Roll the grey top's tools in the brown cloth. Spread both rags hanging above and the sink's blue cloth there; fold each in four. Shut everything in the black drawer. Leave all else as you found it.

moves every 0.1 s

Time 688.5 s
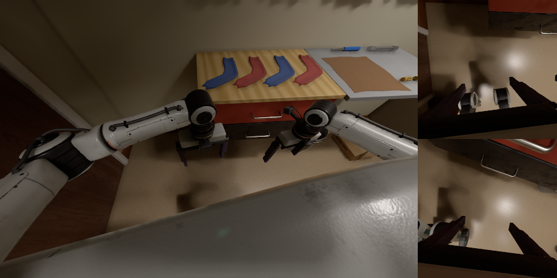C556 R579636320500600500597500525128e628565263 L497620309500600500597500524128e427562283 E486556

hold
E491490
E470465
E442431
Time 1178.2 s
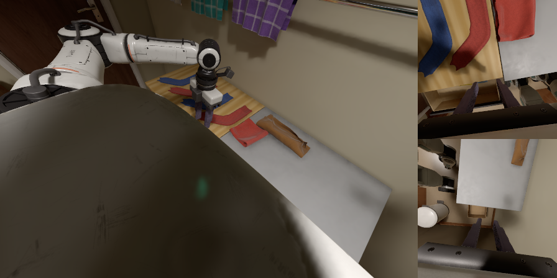C555 R620567240511599509576486563034e609518161 L497610350490599497558504418053e429537347 E550555

L544500496503501498500
L545500495503502497500
L545500496504502497500
L544501496504501497500e539503506
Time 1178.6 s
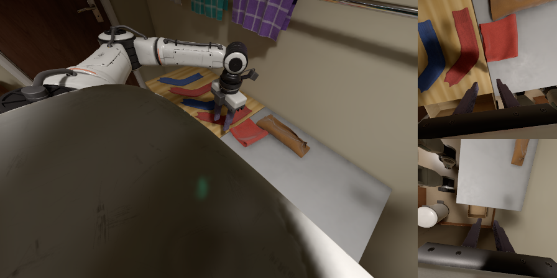C555 R620567240511599509576486563034e609518161 L517610348493600503556506417053e446541352 E550555

L544503496503501498500
L543505496503502499500
L543508496503502500500
L542511497502502500500
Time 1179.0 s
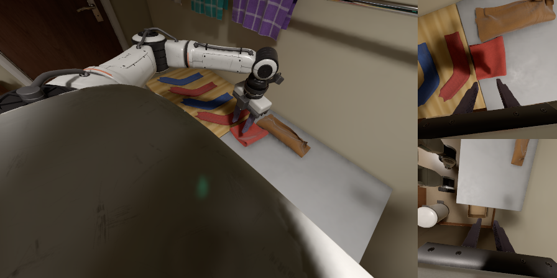C555 R620567240511599509576486563034e609518161 L536612346494600507554509416053e466542352 E550555

L538511497502502500500
L533510497502501500500
L527509498502501500500
L520507499
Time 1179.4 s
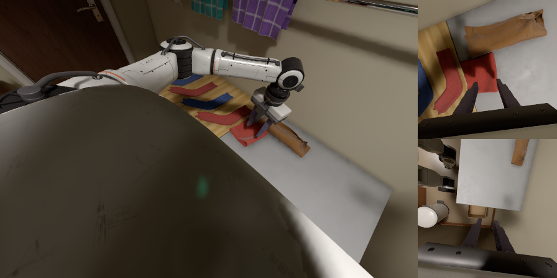C555 R620567240511599509576486563034e609518161 L550616345493599509553511416053e481545349 E550555

L511503499501501500500
hold
hold
hold
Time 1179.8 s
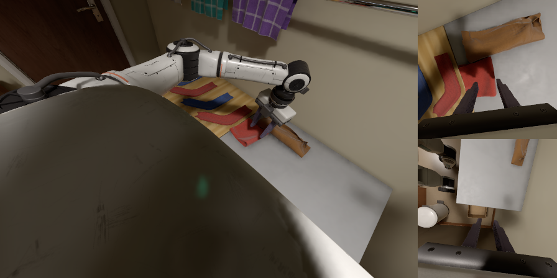C555 R620567240511599509576486563034e609518161 L554617345493599511552513415053e484545348 E550555

L500503501
L501507501
L502511501
L502512501500500499500
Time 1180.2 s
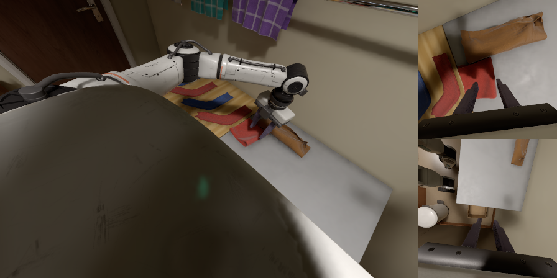C555 R620567240511599509576486563034e609518161 L554620345493599511552513415053e485547347 E550555

L502514501
L502516501e502504498
L501515501e503504498
L501513500e500503499
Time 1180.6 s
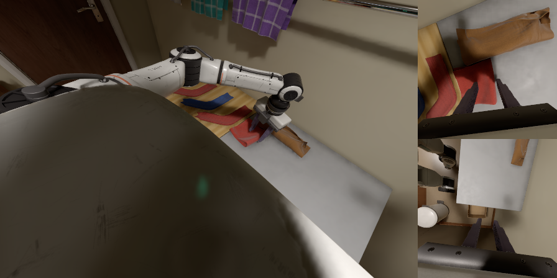C555 R620567240511599509576486563034e609518161 L555626345494599510552512415053e485549346 E550555

L500511500e500504499
L500507500
L500504500
hold
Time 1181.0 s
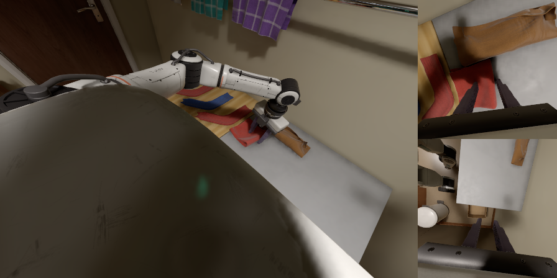C555 R620567240511599509576486563034e609518161 L555630345494599511552512415053e486550346 E550555

hold
hold
L500501500
L499502500
L499503500
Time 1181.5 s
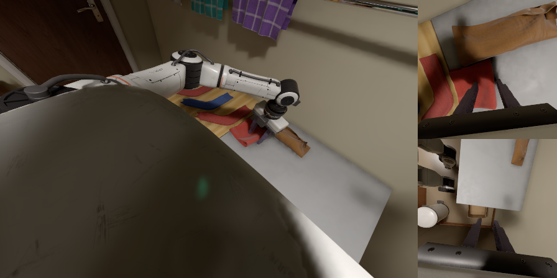C555 R620567240511599509576486563034e609518161 L555630345494599511552512415053e485551346 E550555

L500504501
L500503501500500500490
hold
hold
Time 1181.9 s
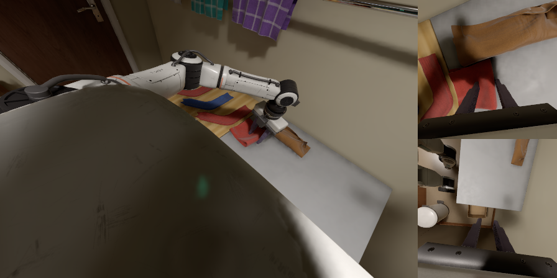C555 R620567240511599509576486563034e609518161 L555631346494599510552512415043e485551346 E550555

hold
L499502502500500500490
L498503503
L498502504500499500490
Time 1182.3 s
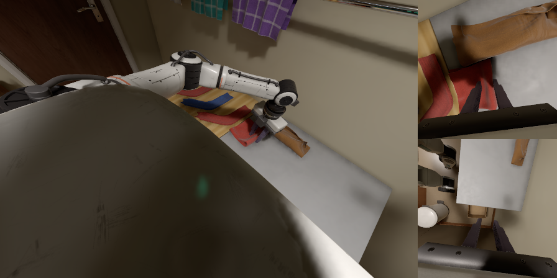C555 R620567240511599509576486563034e609518161 L555631346494599510552511415025e485551346 E550555

L497503505501499500490
L497503505501500500490
L497503505501500501490
L496504506500500501490
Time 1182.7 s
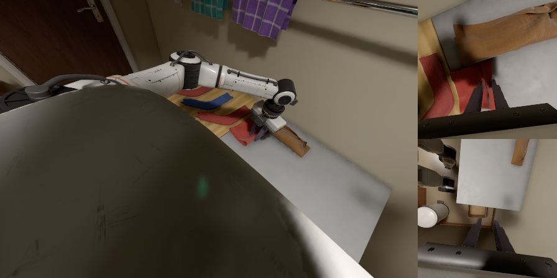C555 R620567240511599509576486563034e609518161 L554631347494599510552511415024e484551346 E550555

L496504507
L495504507
L495504507
L497503504501500500492
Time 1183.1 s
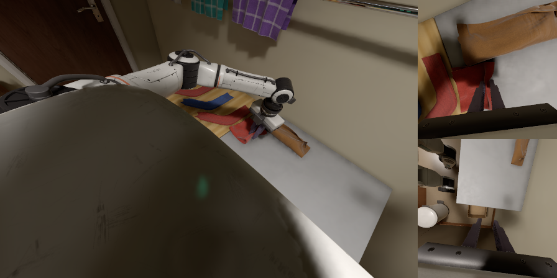C555 R620567240511599509576486563034e609518161 L553631349494599510552511415015e483551347 E550555

L497503503501500500492
L498503502500500500493
hold
L499504500500500501495
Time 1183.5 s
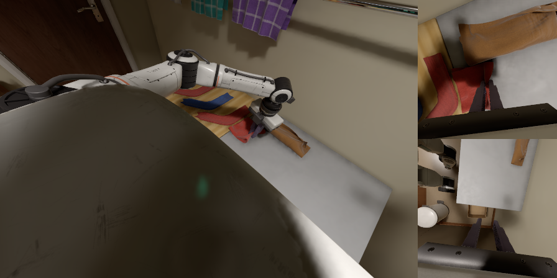C555 R620567240511599509576486563034e609518161 L553631350495599510552512415011e483551347 E550555

L499504500500500501495
L499504500500500500495
hold
hold
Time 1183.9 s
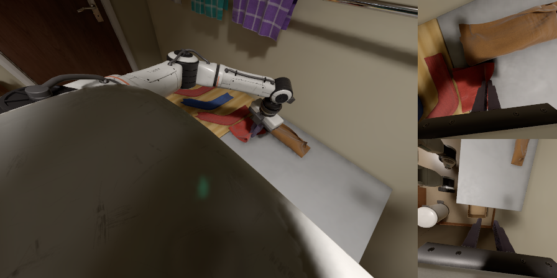C555 R620567240511599509576486563034e609518161 L553631350495599511552512415005e483551347 E550555

hold
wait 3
L498499499499500500500
L497493498498500500500
L497485497498500500500
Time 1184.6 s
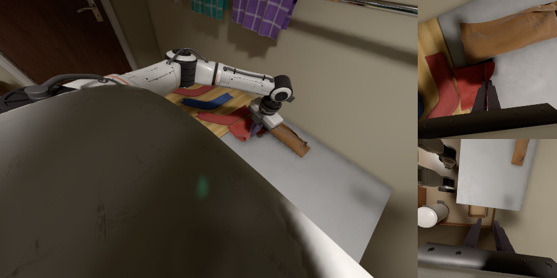C555 R620567240511599509576486563034e609518161 L552629349494599509552511415004e482550347 E550555

L497479496498500500500
L495476497497499499500
L493475497497499499500
L491474497497499499500
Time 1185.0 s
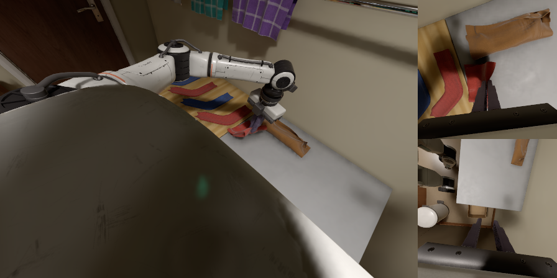C555 R620567240511599509576486563034e609518161 L550620348496600506553508415004e478547349 E550555

L490474497497499499500
L489475497497499499500
L488477496497499499500
L486478494e484490504
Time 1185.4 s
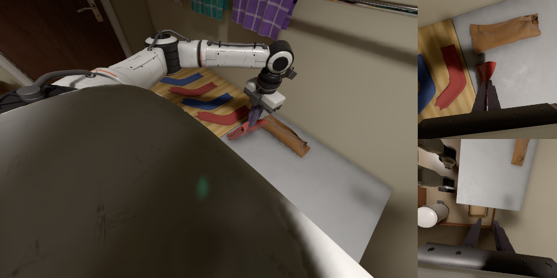C555 R620567240511599509576486563034e609518161 L544608346498600502554503416004e471543351 E550555

L484480493498499499500e482488504
L485482493e484491503
L486484493498499500500
L489487495
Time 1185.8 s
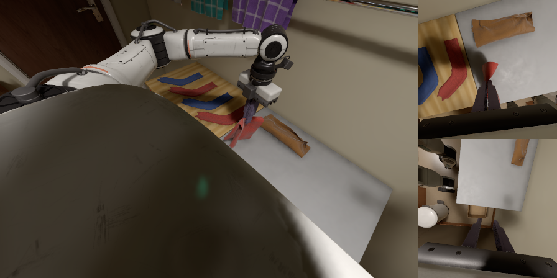C555 R620567240511599509576486563034e609518161 L538599343499600500555500417004e464539353 E550555

L491490496499500500500
L495495498
hold
hold
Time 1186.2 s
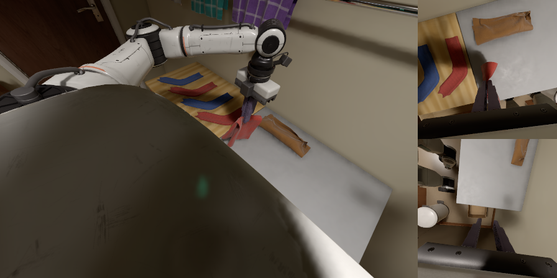C555 R620567240511599509576486563034e609518161 L536598343500600499555500417004e462538353 E550555

hold
hold
hold
hold
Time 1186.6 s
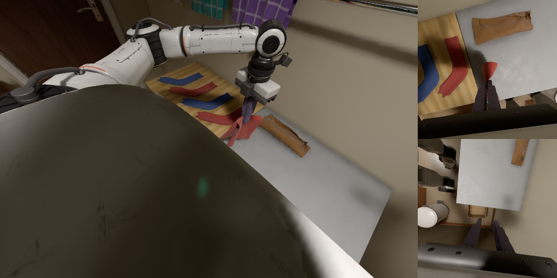C555 R620567240511599509576486563034e609518161 L536598343499600499555500417004e462538353 E550555

hold
hold
L493499499
L484498499500499500500
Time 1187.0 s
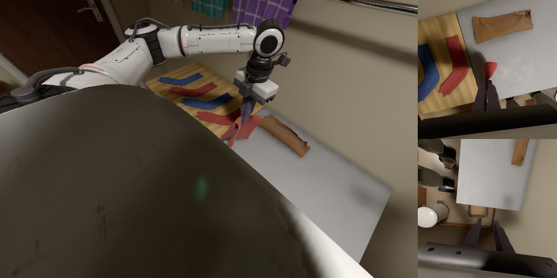C555 R620567240511599509576486563034e609518161 L534597342499600499555500417004e461538353 E550555

L476498500
L471497500500499500500
L466497499
L463497499500499500500
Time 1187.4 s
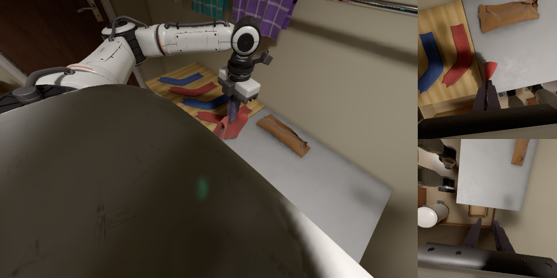C555 R620567240511599509576486563034e609518161 L520596342500600500557500417004e448537352 E550555

L462496500
L462496500499498501500
L463498502
L463499505499499502500
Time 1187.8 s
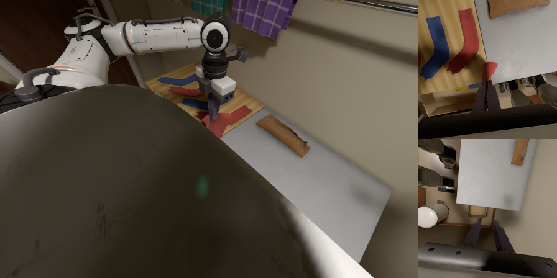C555 R620567240510599509576486563034e609518161 L503595343500600499558500419004e431535348 E550555

L463499509498499502500
L463500511498499503500
L463501512498499504500
L463501513498499504500
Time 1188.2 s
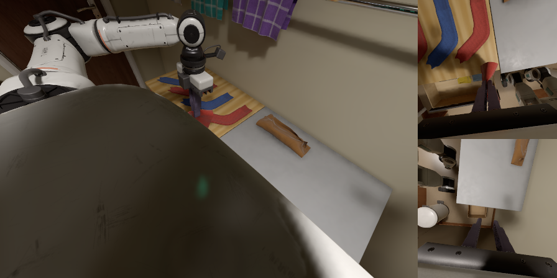C555 R620567240511599509576486563034e609518161 L487595348495600496560500420004e417532341 E550555

L463501513498499503500
L464501513498499503500
L464501513498499503500
L463502513498499504500
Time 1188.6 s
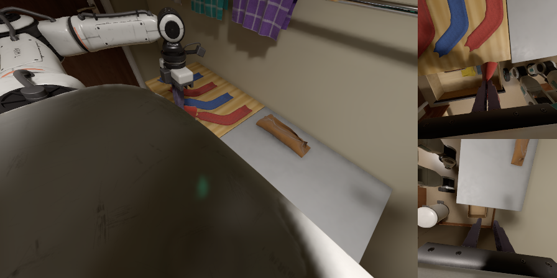C555 R620567240511599509576486563034e609518161 L471596354492599493561499421004e407529333 E550555

L464504513498499504500
L465507514499499503500
L465509514501499503500e487498486
L466511515502500503500
